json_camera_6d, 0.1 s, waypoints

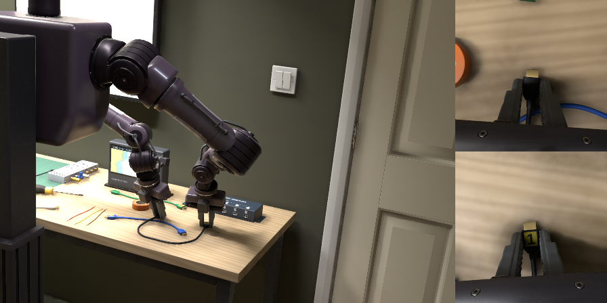R -66 221 1800, -1 82 58, 98 13 -17, 19. L -215 194 1830, 17 81 57, 79 23 -56, 19. Base. Camera 1466, 8 -96 -27
{"right": {"position": [-0.066, 0.221, 1.800], "rotation": [0.213, -0.564, 0.798, 0.977, 0.132, -0.168], "gripper": 0.019}, "left": {"position": [-0.215, 0.194, 1.830], "rotation": [0.584, -0.544, 0.602, 0.794, 0.231, -0.562], "gripper": 0.019}, "base": [0.000, 0.000, 0.000]}

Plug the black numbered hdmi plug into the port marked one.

{"right": {"position": [-0.063, 0.178, 1.789], "rotation": [0.223, -0.563, 0.796, 0.975, 0.134, -0.178], "gripper": 0.001}, "left": {"position": [-0.215, 0.154, 1.822], "rotation": [0.584, -0.546, 0.601, 0.794, 0.230, -0.563], "gripper": 0.000}, "base": [0.000, 0.000, 0.000]}
